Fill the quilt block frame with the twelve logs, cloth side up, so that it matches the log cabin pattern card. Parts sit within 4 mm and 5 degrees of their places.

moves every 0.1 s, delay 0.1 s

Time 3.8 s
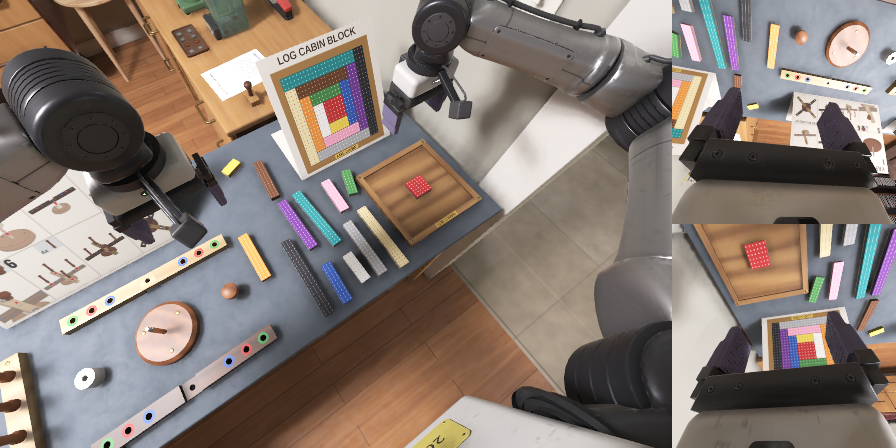C565 R537605361500600500417500445094e612571329 L448589300500600500417500445094e395553239 E467565

hold
B500504504
B500514516
B500527532
B501541547
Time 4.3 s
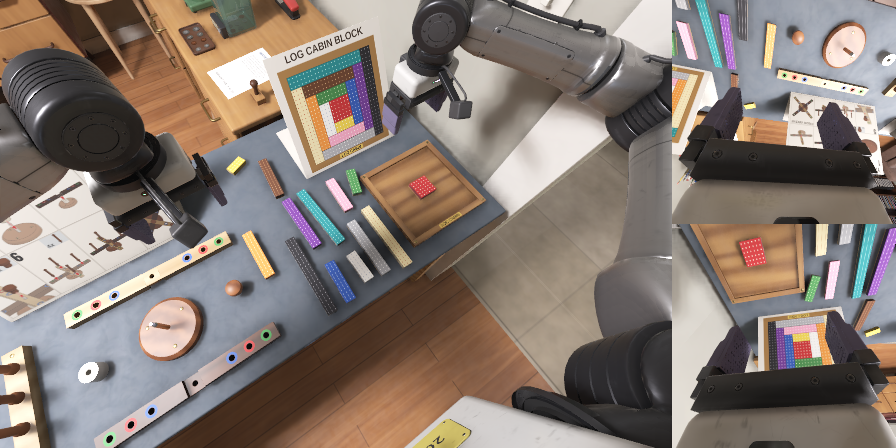C565 R538607356500600500417500445094e614572324 L448591295500600500417500445094e396555236 E467565

B502553559
B504561567
B508564572
B512564573
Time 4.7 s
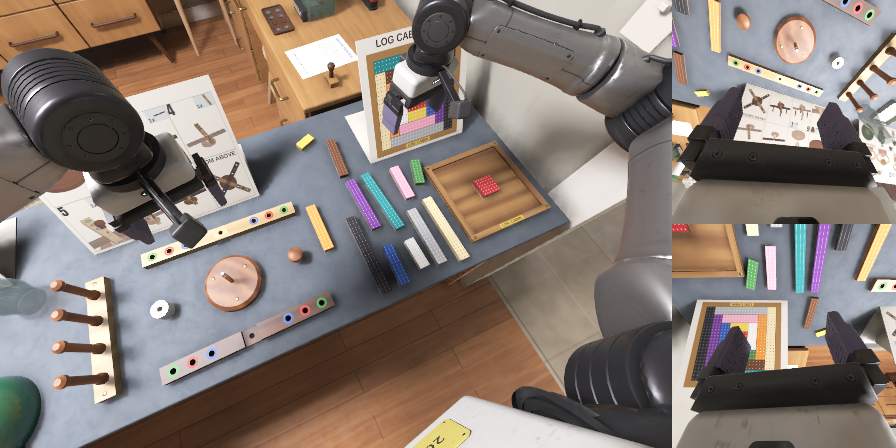C566 R530611356500600500418500443094e612576325 L443595293500600500418500443094e395559236 E467565

B514560570
B515552562
B514542551
B511530537
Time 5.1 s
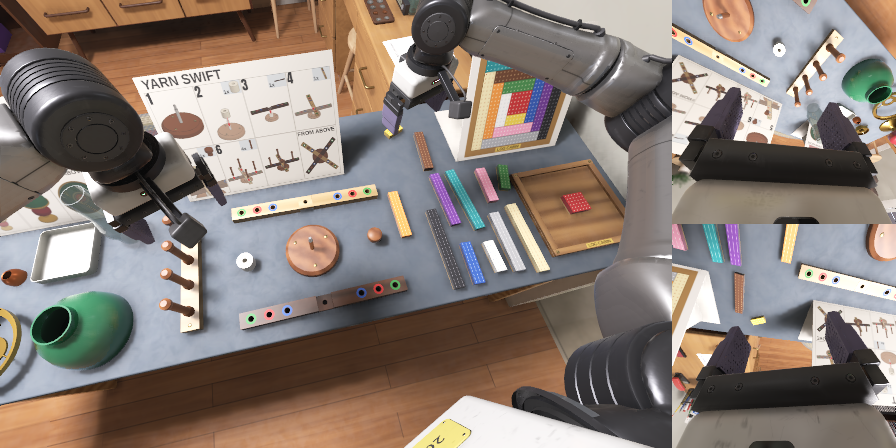C565 R530606358500600500417500444094e610571326 L441590296500600500417500444094e393554237 E467565

B507517521
hold
hold
hold
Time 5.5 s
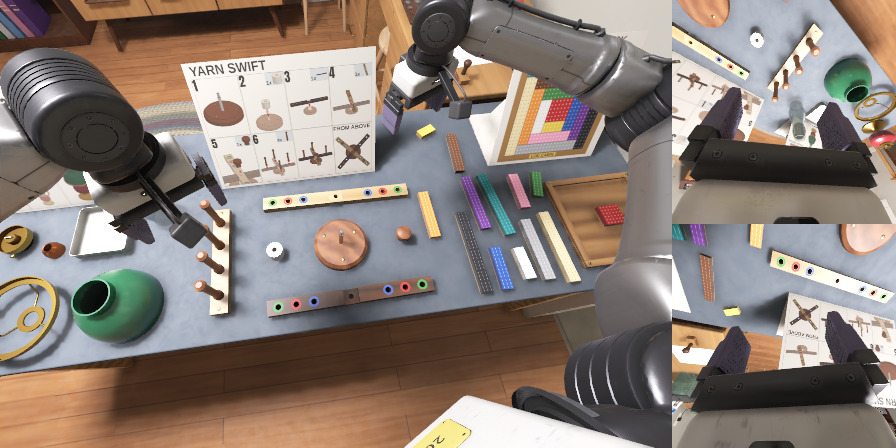C565 R537607353500600500416500445094e612572321 L448591293500600500416500445094e394555232 E467565

hold
hold
hold
hold
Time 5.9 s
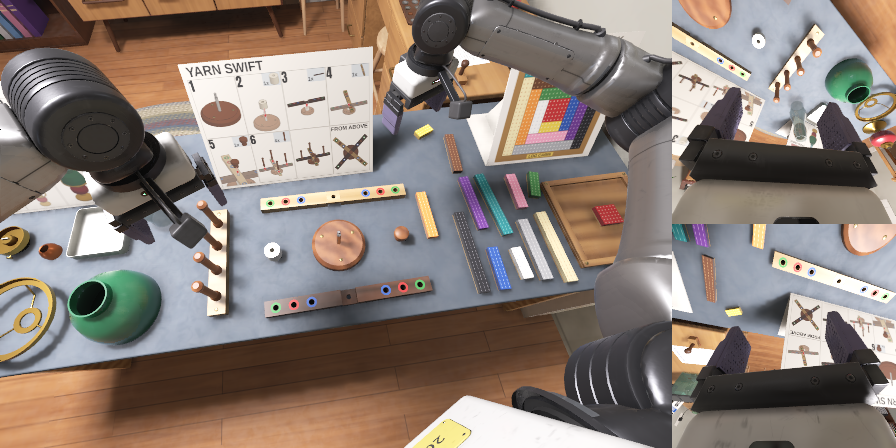C565 R537607353500600500416500445094e611572321 L447591293500600500416500445094e394555232 E467565

E499499
E484494
E457483
E421468
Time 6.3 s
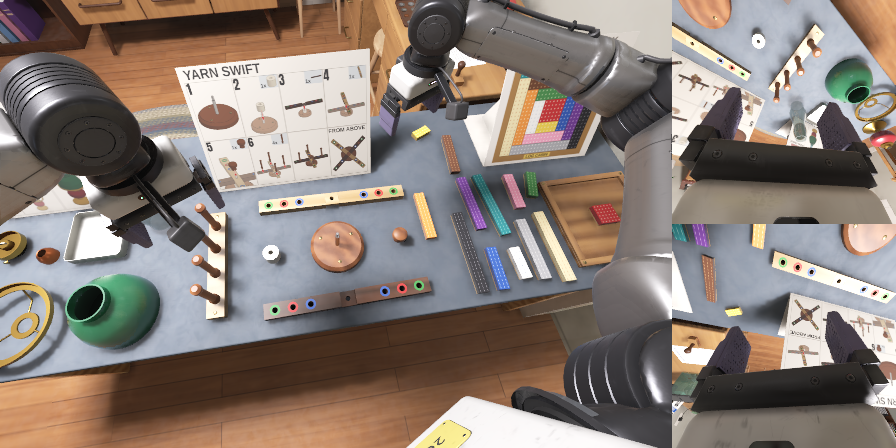C565 R536607353500600500417500444094e610572322 L447591292500600500417500444094e394555231 E465565

E391456
E373449
E374449
E392456
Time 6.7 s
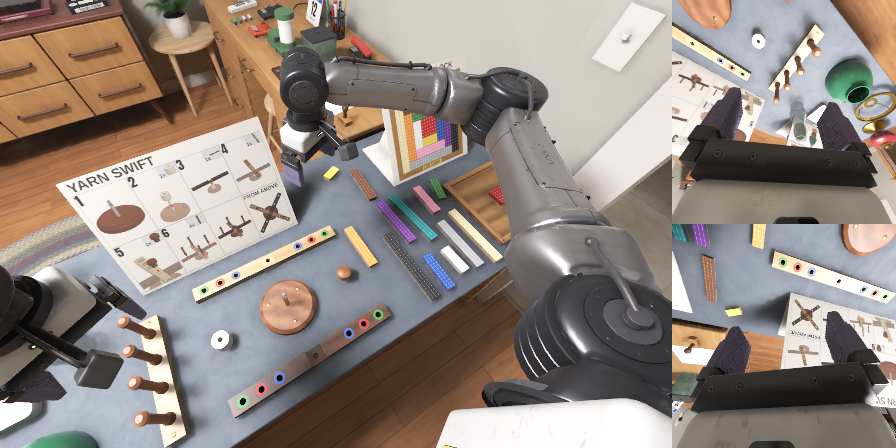C557 R489606360500600500444500417094e570571359 L430590270500600500444500417094e404554193 E440555

E424469
hold
hold
hold
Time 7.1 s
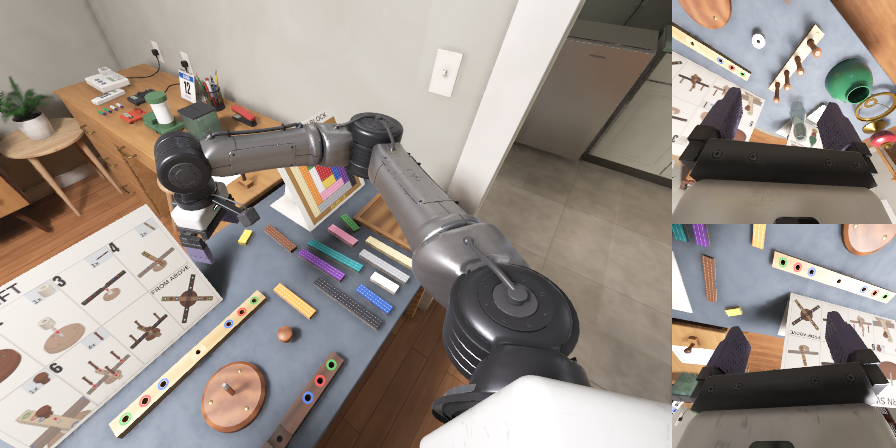C547 R441614342500600500479500402094e517579371 L419598236500600500479500402094e424562155 E422547

hold
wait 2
R500500501500501500460
R499501505500504500460
R497502512500510500460
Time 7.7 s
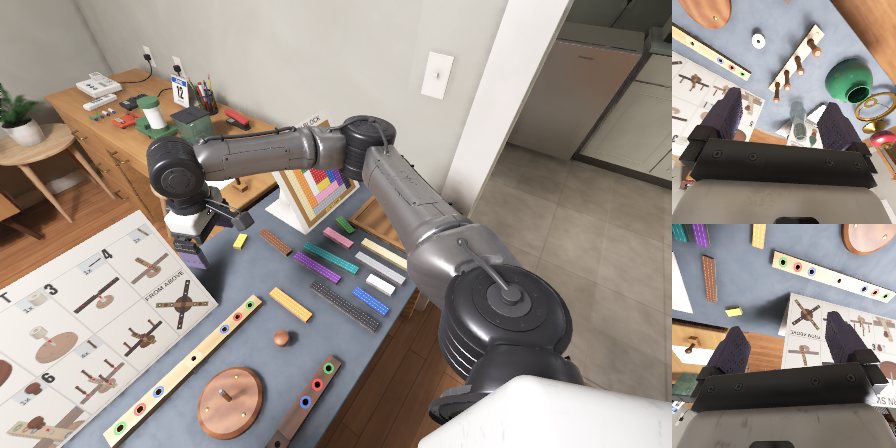C547 R439614341500600500480500402094e514579371 L419598235500600500481500402094e425562154 E421547

R494506523500520500500
R492512533500528500500
R491521541500535500460
R490529545500538500461
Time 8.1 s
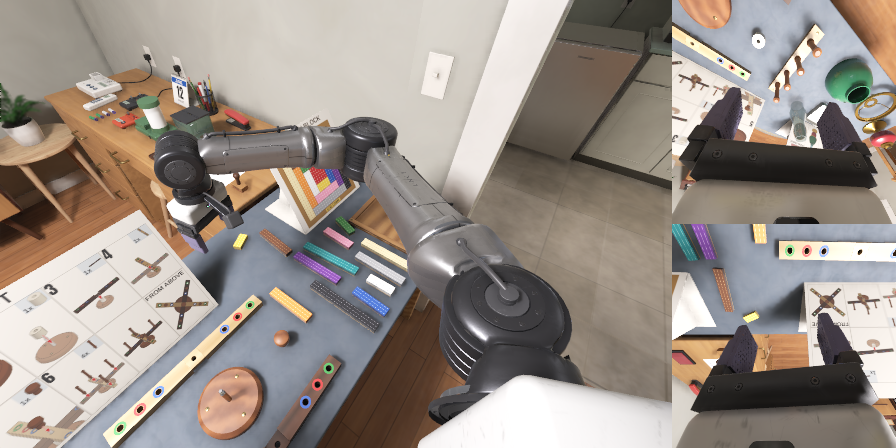C547 R436618351500600500451500413071e514580372 L419598235500600500481500402094e425562154 E421547

R489537546500540500500
R489543546501540500500
R489550546501540500500
R489555546501539500500e484515493
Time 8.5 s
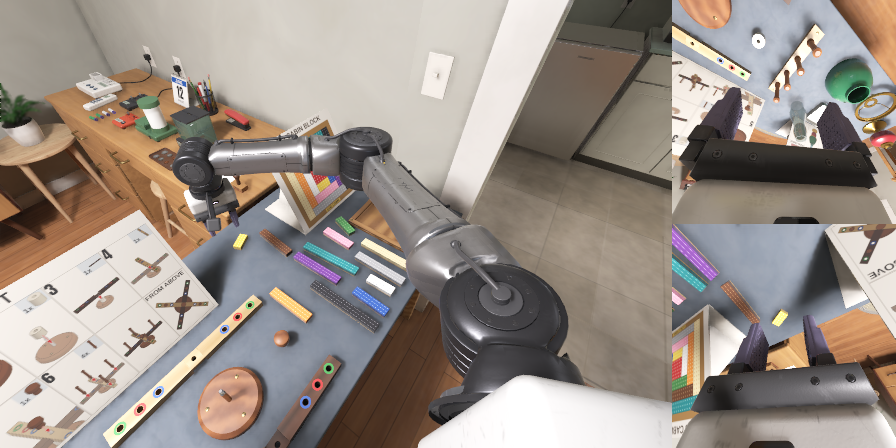C547 R431634370501600499412500453041e513585371 L419598235500600500481500402094e425562154 E421547

R489560544501538501500
R490561541501535501500
R492555532501529501500
R494545523501521500500
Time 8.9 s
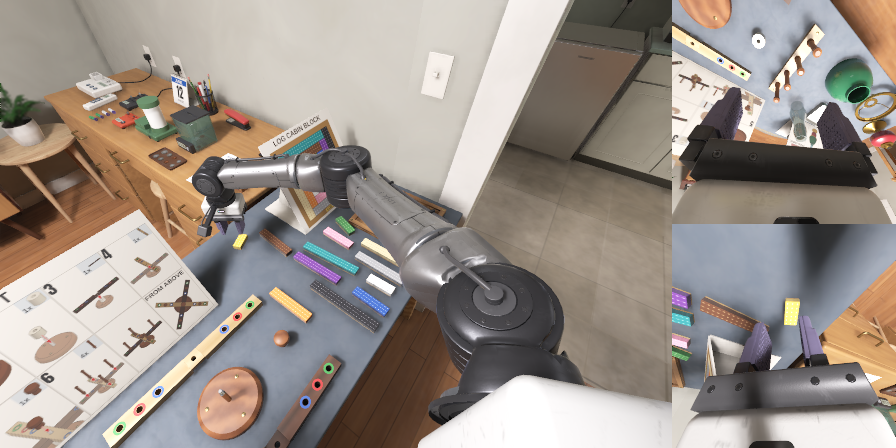C547 R427658388501600499400501504037e505593367 L419598235500600500481500402094e425562154 E421547

R496529514501512500500
R498515507501506501500
R499506503
hold
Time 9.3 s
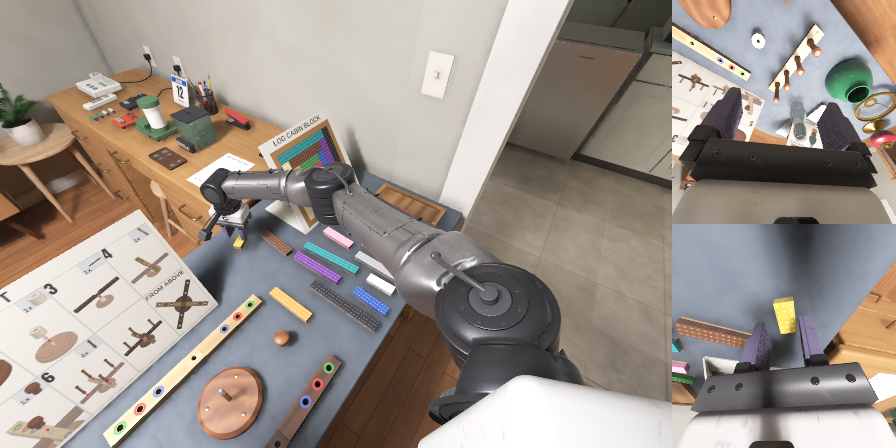C547 R426668393500600500402500520037e498599362 L419598235500600500481500402094e425562154 E421547

R499500500500500500500
hold
hold
hold
R499511501
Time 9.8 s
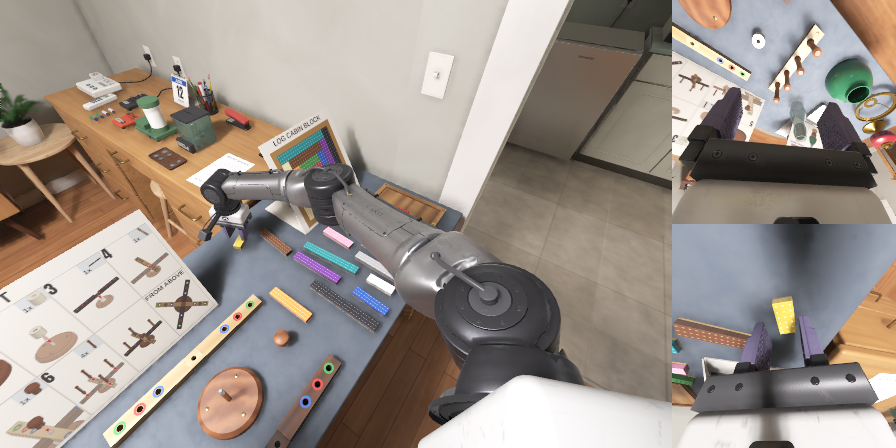C547 R426668393500600500402500520037e498600361 L419598235500600500481500402094e425562154 E421547

R497520501
R497520500
R499512500
R500505501500501500500
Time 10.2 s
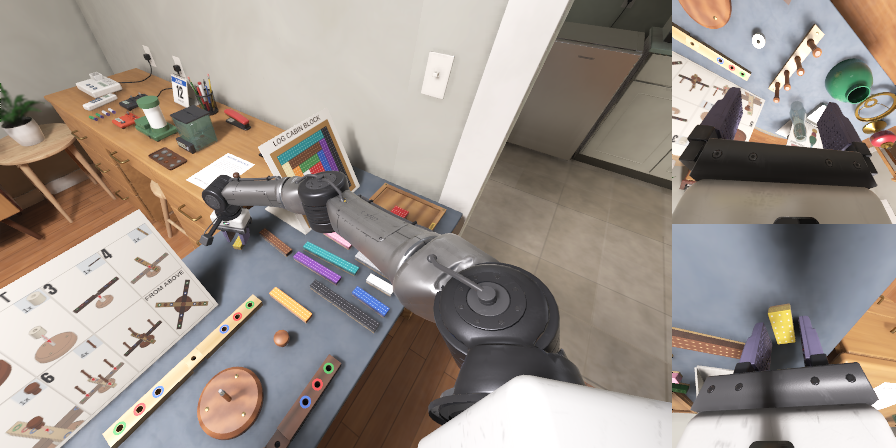C547 R425674394500600500402500520037e494603358 L419598235500600500481500402094e425562154 E421547

hold
hold
hold
R500500500500500500464
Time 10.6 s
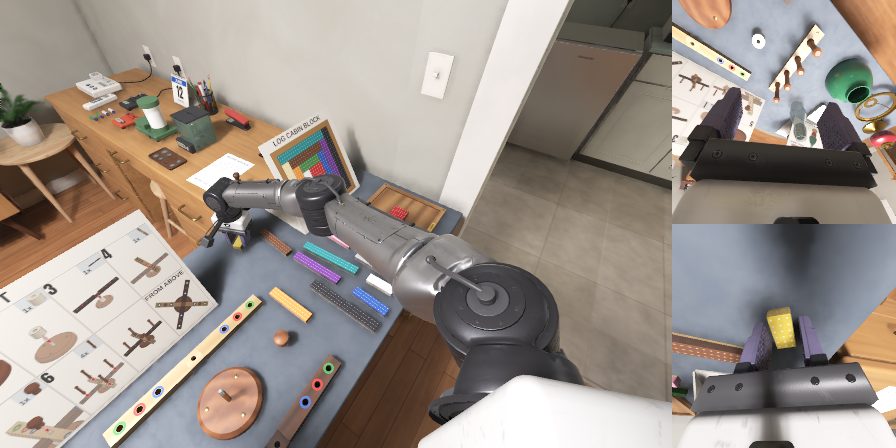C547 R425675394500600500402500521037e494603358 L419598235500600500481500402094e425562154 E421547

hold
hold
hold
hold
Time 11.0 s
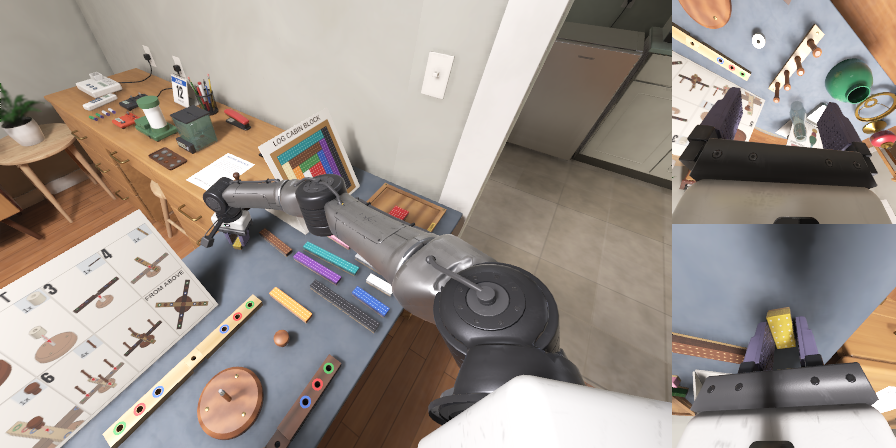C547 R425675394500600500402500521026e494603358 L419598235500600500481500402094e425562154 E421547

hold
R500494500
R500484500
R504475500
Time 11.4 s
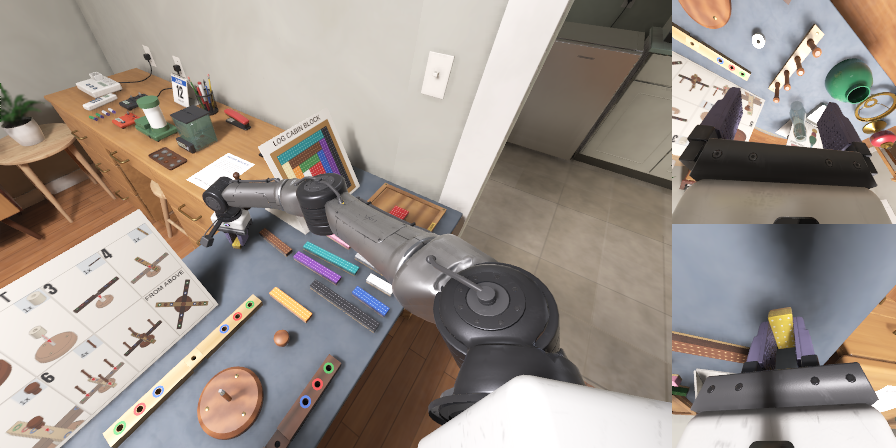C547 R425674394500600500402500521025e494603358 L419598235500600500481500402094e425562154 E421547

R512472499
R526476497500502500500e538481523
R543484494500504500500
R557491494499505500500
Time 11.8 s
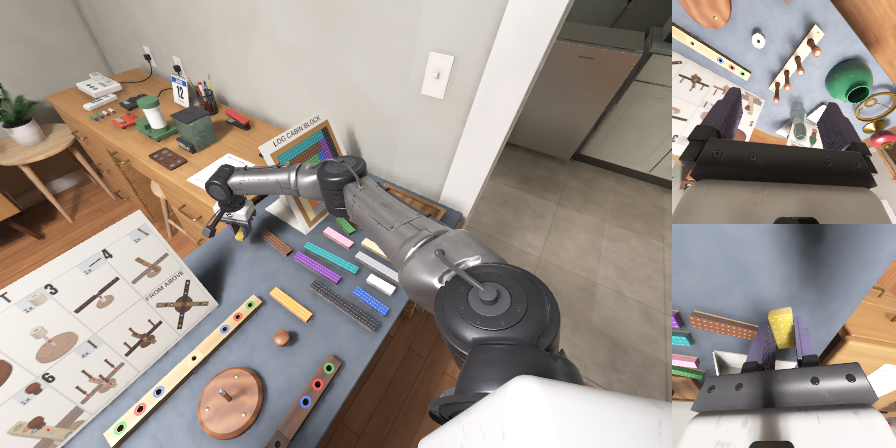C547 R432664393500600501403499523025e504597365 L419598235500600500481500402094e425562154 E421547

R566497495499506499500
R570500497499507499500
R571501499499507500500
R571501501499506500500
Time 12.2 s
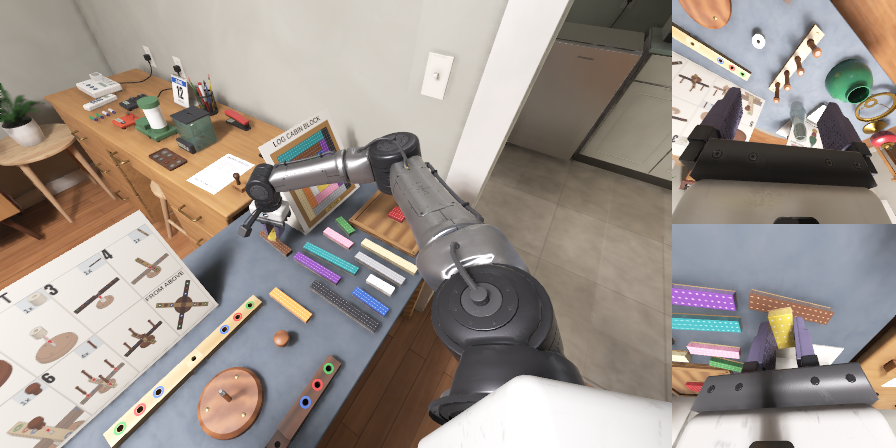C547 R458663391500600501405500531025e530590374 L419599235500600500481500402094e425563154 E421547

R572500504499506500500
R571500507499507500500
R570500510500507499500
R570501512500506499500e540470492
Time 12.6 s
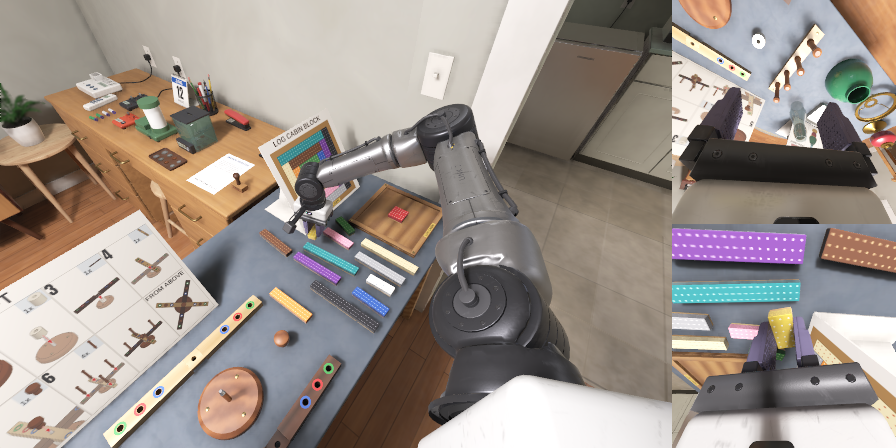C547 R484662392499600500408499538025e553576374 L419599235500600500481500402094e425563154 E421547

R569501514500506500500e538472489
R568500516499506500500e534474488
R569500518500506500500e529477488
R566500521500507500500
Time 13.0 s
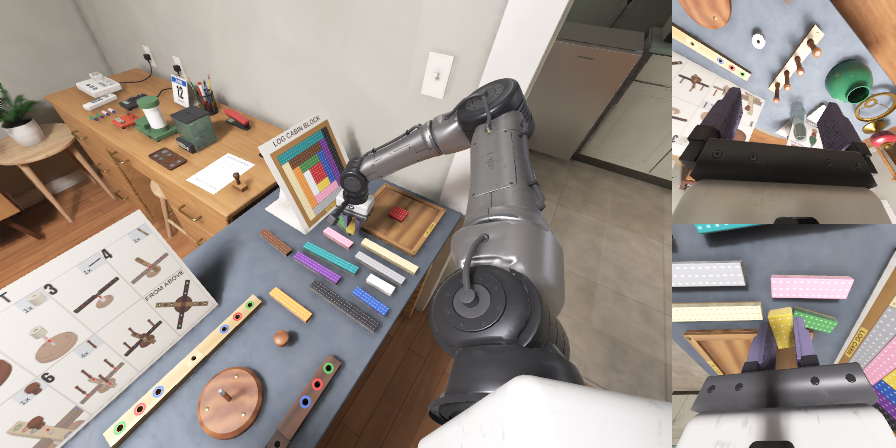C547 R516662399500600500412500547025e569564370 L419598235500600500481500402094e425562154 E421547

R566501522500507500500
R564503523500506499500
R561506524500505499500
R551509521500505500500
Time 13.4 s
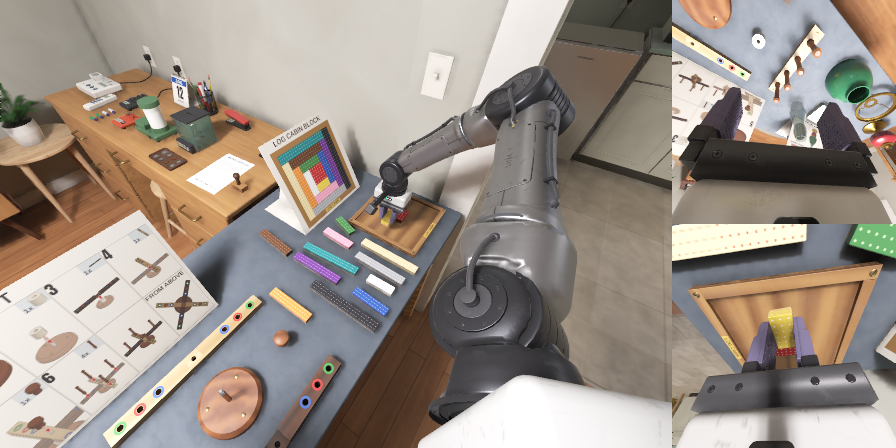C547 R543664408500600500417500555025e578558366 L419599235500600500481500402094e425563154 E421547

R540510517500504500500
R526509511
R514506507501501500500
R505503503501501500500
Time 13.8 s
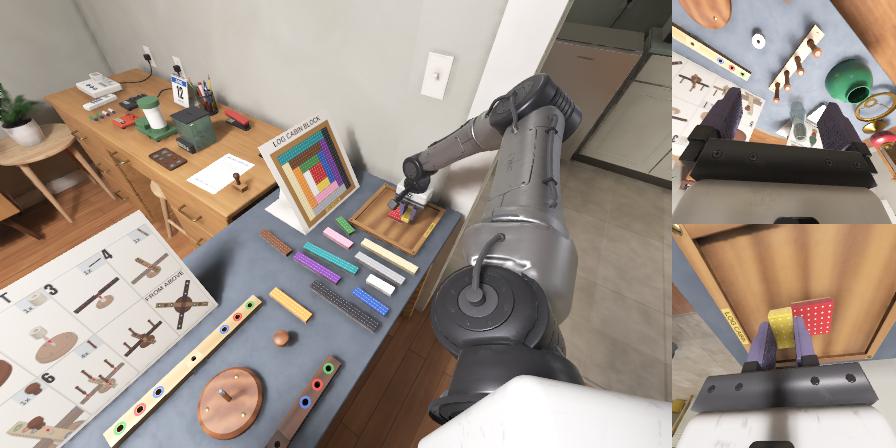C547 R558667414500600500419500559025e581560365 L419599235500600500481500402094e425563154 E421547

hold
hold
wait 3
R501502501
R502504502
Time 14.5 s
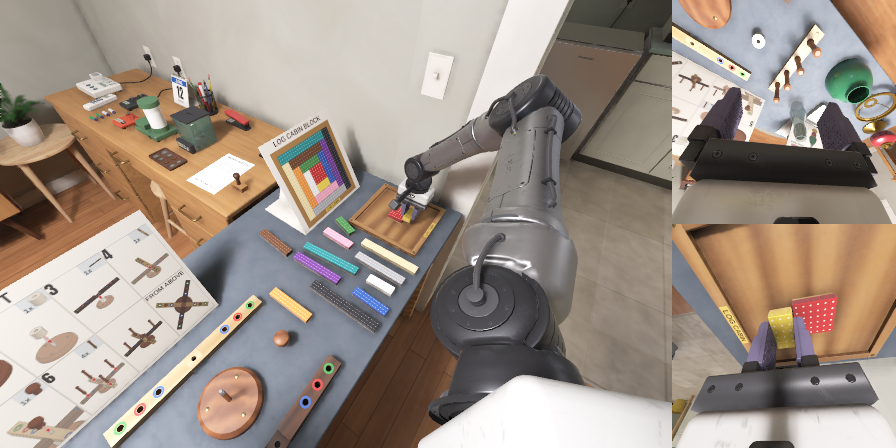C547 R558668415500600500420500560025e581561365 L419599235500600500481500402094e425563154 E421547

R502506501
R501507500
R499508501
R498508502
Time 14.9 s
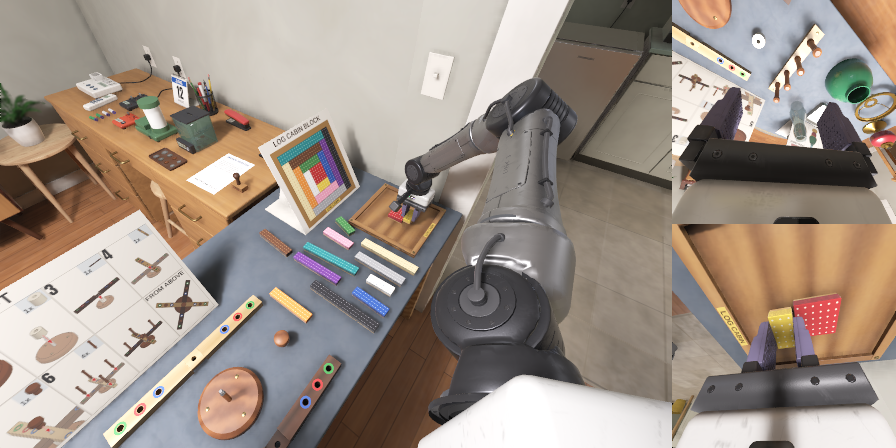C547 R559670415500600500420500560025e580562366 L419599235500600500481500402094e425563154 E421547

R499507501
R499505500
hold
hold
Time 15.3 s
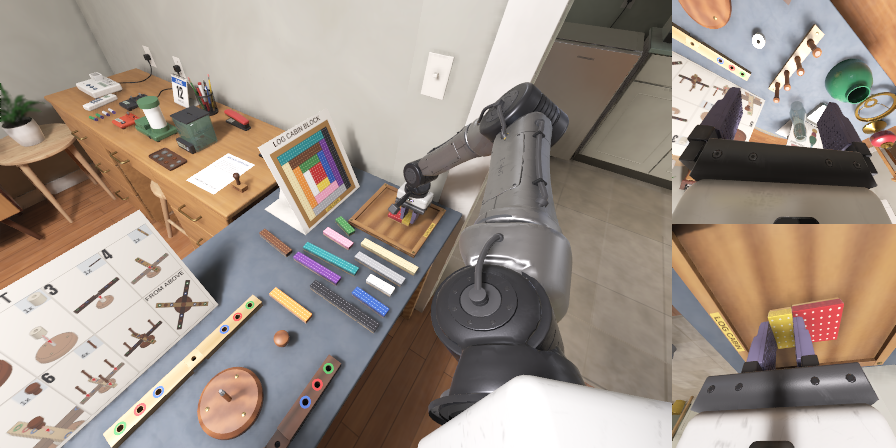C547 R559673416500600500420500560025e579564367 L419599235500600500481500402094e425563154 E421547

hold
R499500501500500500513
hold
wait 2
R500500500
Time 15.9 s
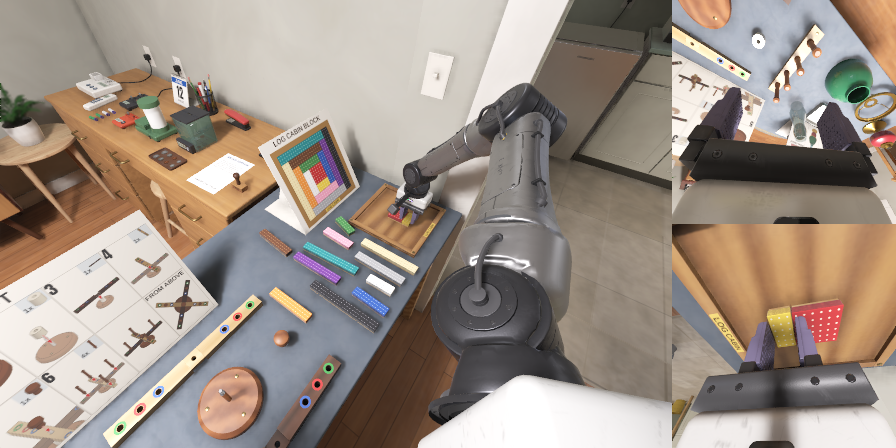C547 R558673416500600500420500560033e578564367 L419599235500600500481500402094e425563154 E421547

hold
hold
hold
hold
R497492494500495500500
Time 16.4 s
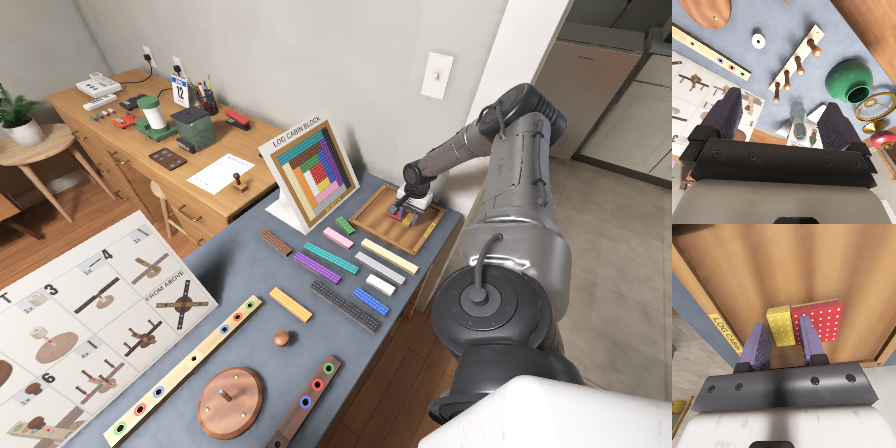C547 R558673416500600500420500560038e578564367 L419599235500600500481500402094e425563154 E421547

R494485486500490500500
R488482474500480500500e515482490
R482485463499472500500
R476490453499465500500
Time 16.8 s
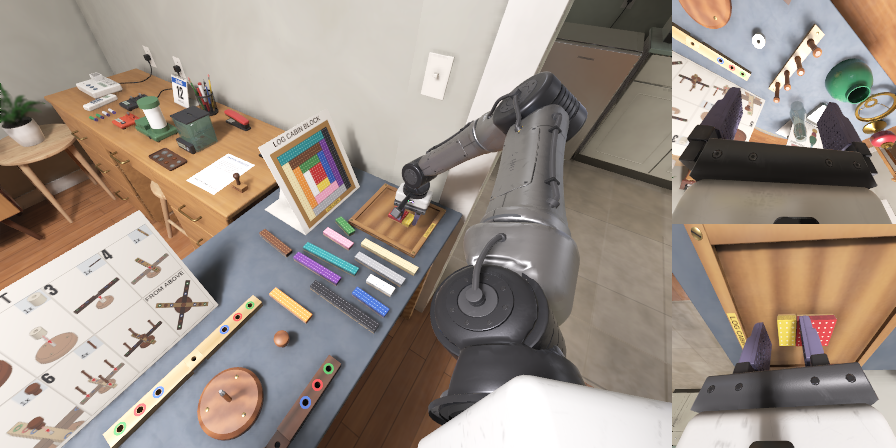C547 R556668410500600500412500547038e582559364 L419599235500600500481500402094e425563154 E421547

R474495448499461500500
R474498446500459500500
R474500446500460500500e498492499
R474501446499460500500
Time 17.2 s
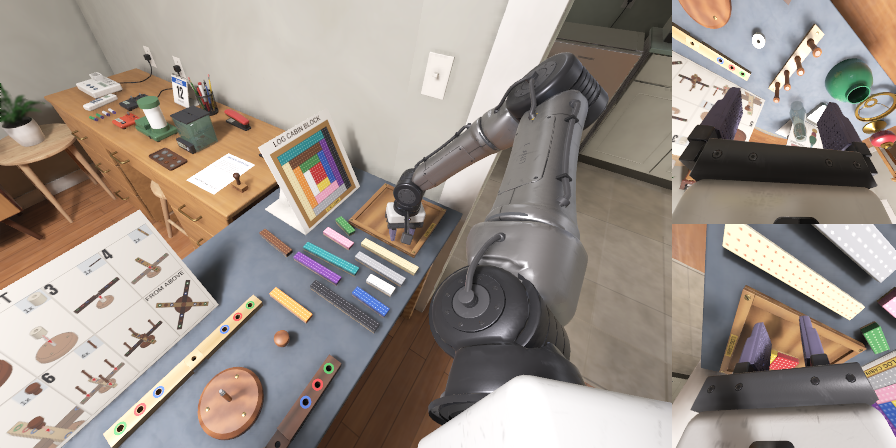C547 R546665390501600500400501495038e584552362 L419598235500600500481500402094e425562154 E421547

R474503447499460500500
R475506450499462500500
R477508454499465500500
R482510462499472501500
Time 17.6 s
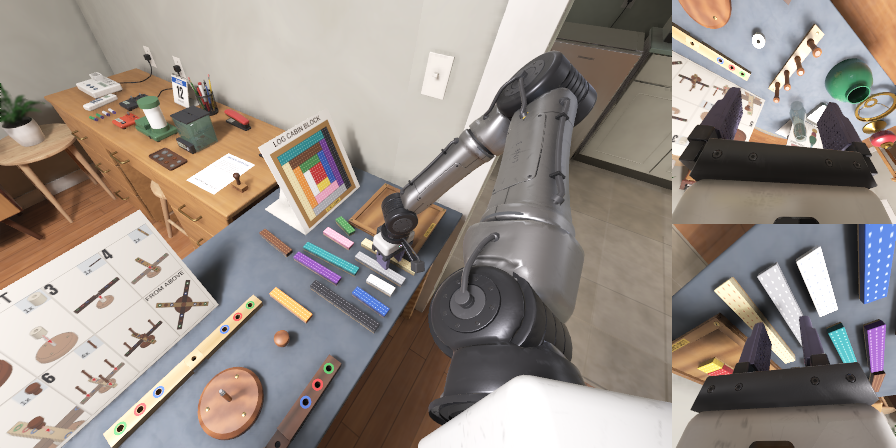C547 R536666368501600500418501442038e580552363 L419598235500600500481500402094e425562154 E421547

R487510472500479501500
R492508483500487500500
R496505492500494500500
R499502498500498500500
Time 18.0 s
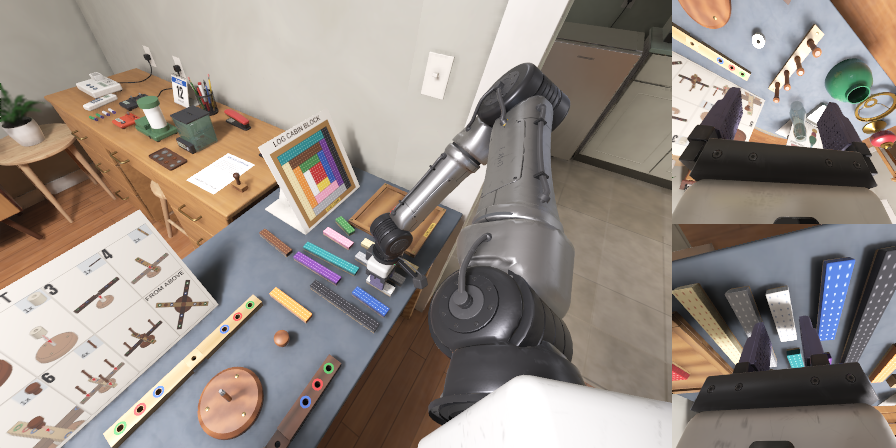C547 R529670355500600500442500419038e575557367 L419598235500600500481500402094e425562154 E421547

R500501499
hold
hold
R501508501
R501515501
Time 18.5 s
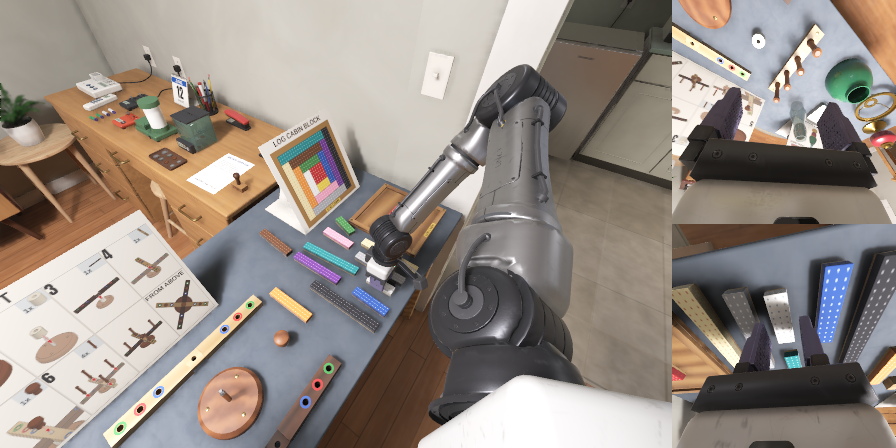C547 R529671355500600500443500418038e575558367 L419598235500600500481500402094e425562154 E421547

R501514500
R500508499
R500504500
hold
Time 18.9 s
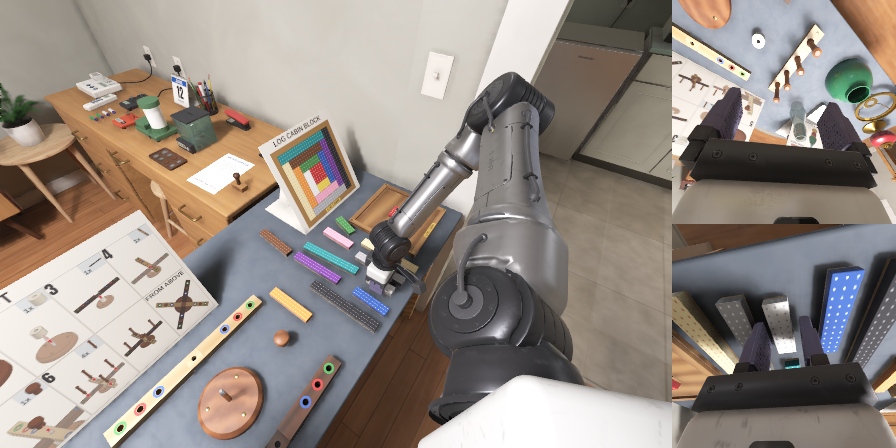C547 R530676355500600500442500418038e572561369 L419598235500600500481500402094e425562154 E421547

hold
hold
R500500500500500500463
hold
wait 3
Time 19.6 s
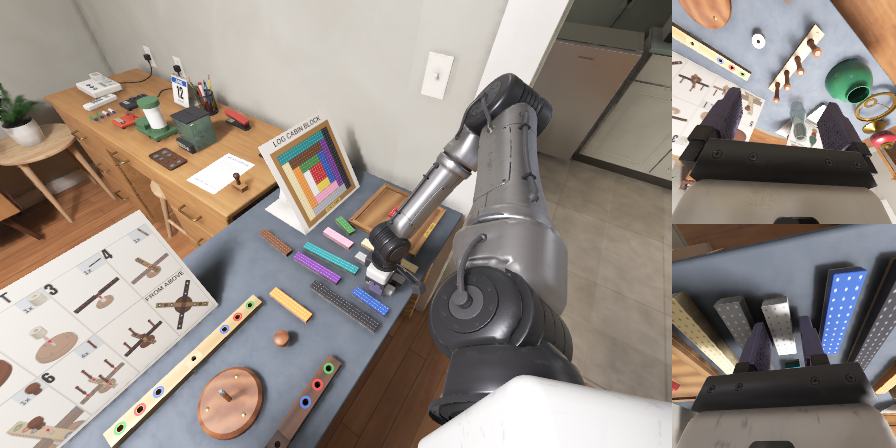C547 R530676355500600500442500418035e572561369 L419598235500600500481500402094e425562154 E421547

hold
hold
hold
R500494500e507498497
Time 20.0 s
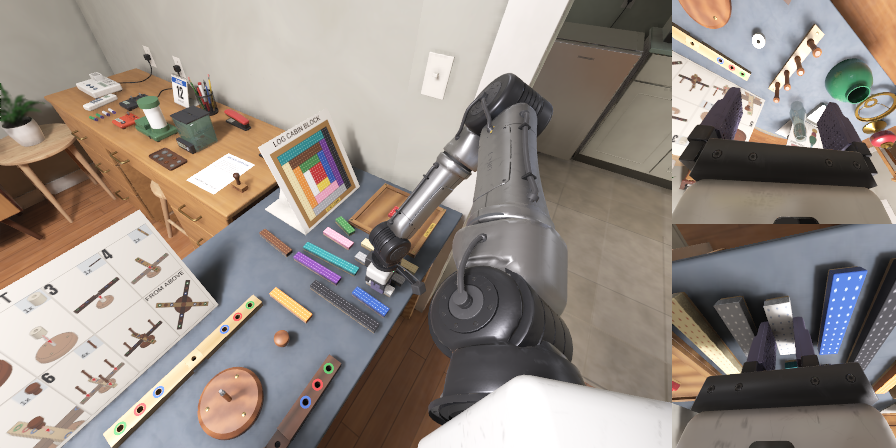C547 R530676355500600500442500418025e572561369 L419598235500600500481500402094e425562154 E421547

R500483500
R502475504
R504473510
R507477523
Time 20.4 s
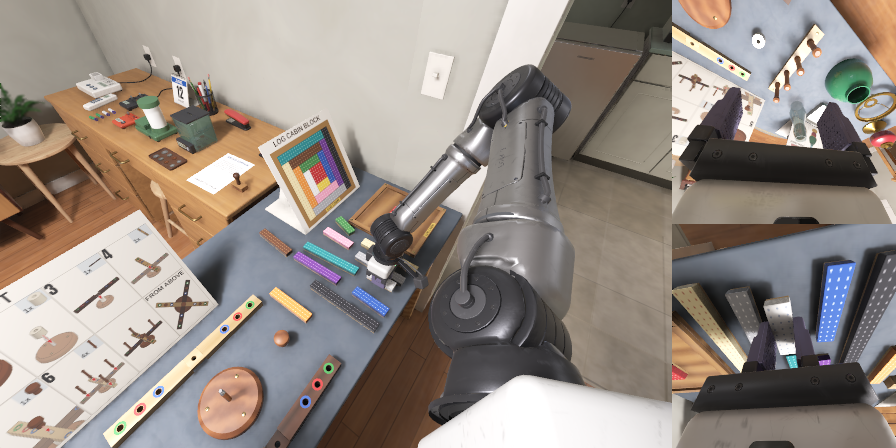C547 R530670356500600500442500418025e576558367 L419598235500600500481500402094e425562154 E421547

R512483536500501500500
R516490549e506485493
R518496557e504494496
R519500560e503502499
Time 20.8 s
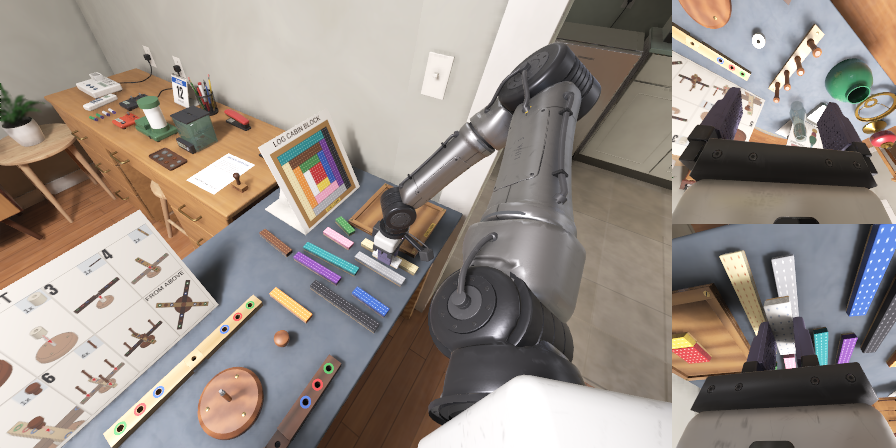C547 R535663372500600500442500419025e580549363 L419598235500600500481500402094e425562154 E421547

R519502560500501500500
R519503559
R518506556
R516509548
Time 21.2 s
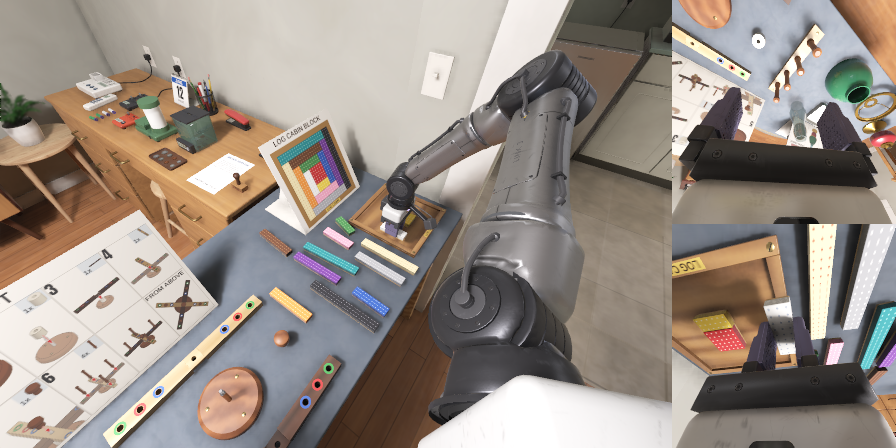C547 R543664397500600500441499420025e580552363 L419598235500600500481500402094e425562154 E421547

R512511537
R508510525
R504507513
R502504505
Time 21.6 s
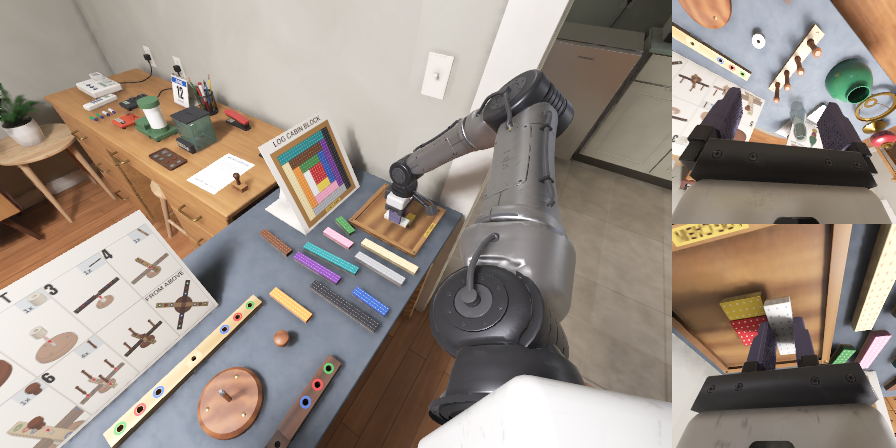C547 R547667411500600500441500419025e578559366 L419598235500600500481500402094e425562154 E421547

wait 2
R500500500
hold
R500502500
R499507500500501500500
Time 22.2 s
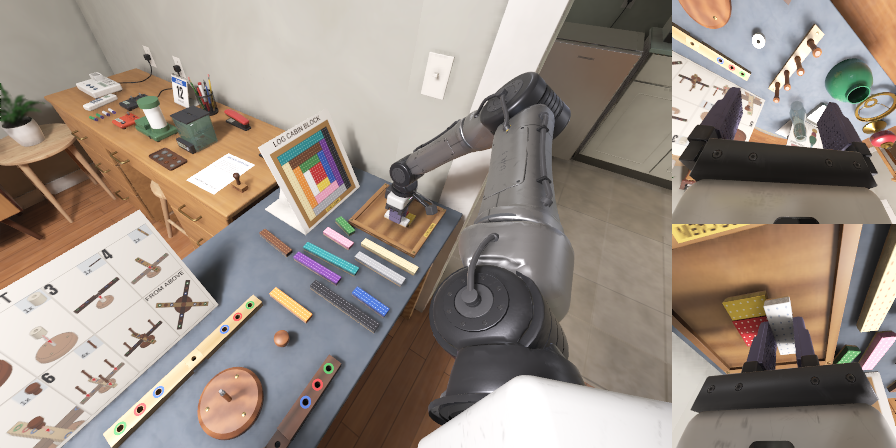C547 R548668411500600500441500419025e578560367 L419598235500600500481500402094e425562154 E421547

R500510500
R501510501
R502507502
R501505501
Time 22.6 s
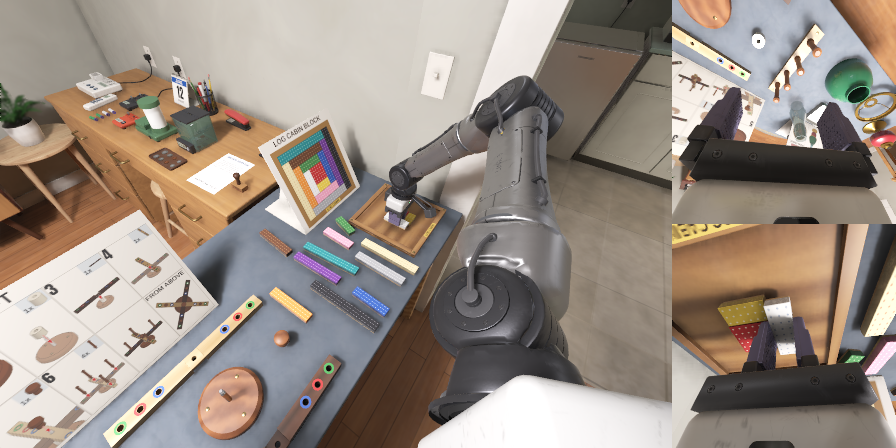C547 R548671411500600500440500420025e576562368 L419598235500600500481500402094e425562154 E421547

R500503501
hold
hold
R500500500
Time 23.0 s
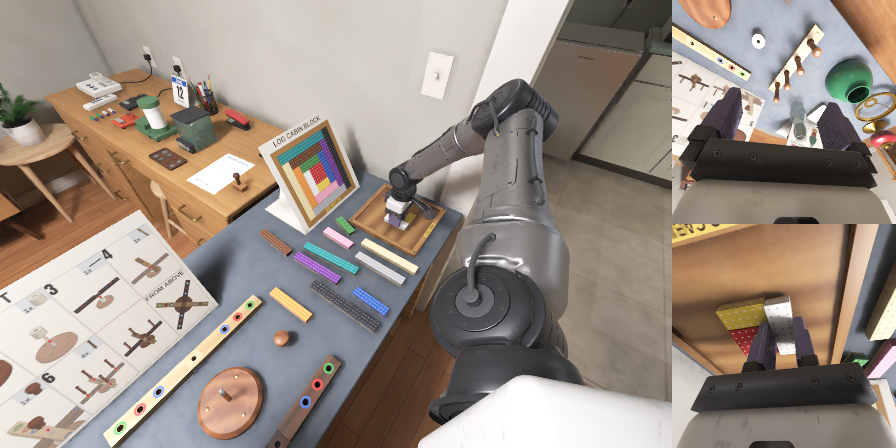C547 R548673412500600500440500420025e575563368 L419598235500600500481500402094e425562154 E421547

hold
R500500500500500500513
hold
hold
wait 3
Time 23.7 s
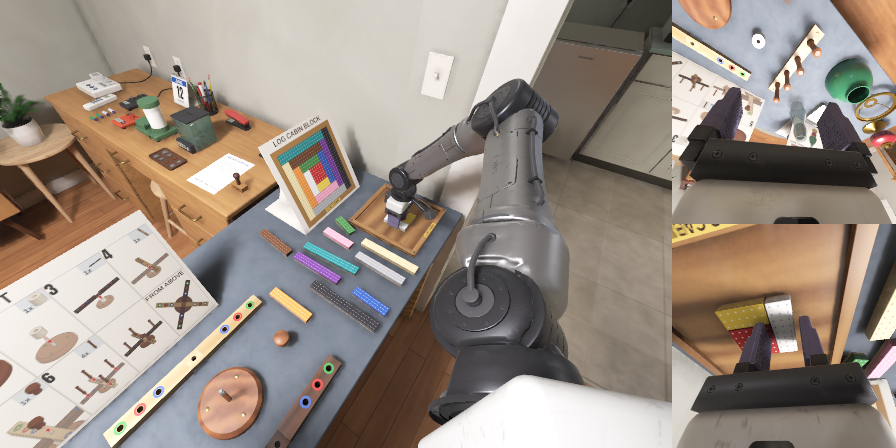C547 R548673412500600500440500420037e575563368 L419598235500600500481500402094e425562154 E421547

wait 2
R493493501500501500500
R483485502500503500500
R467482504500506500500
R453485505500509500500
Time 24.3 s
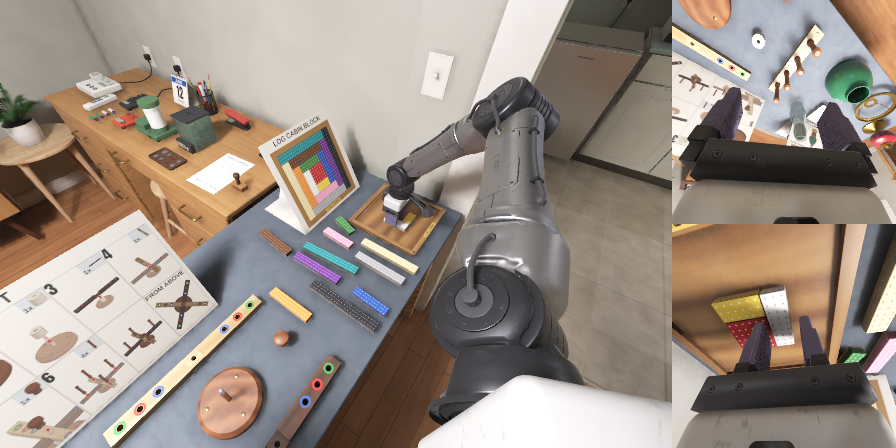C547 R545670412500600500439500421038e575562368 L419598235500600500481500402094e425562154 E421547

R442491506500511500500
R438497508500513500500
R438503508500512500500
R443508507500511500500
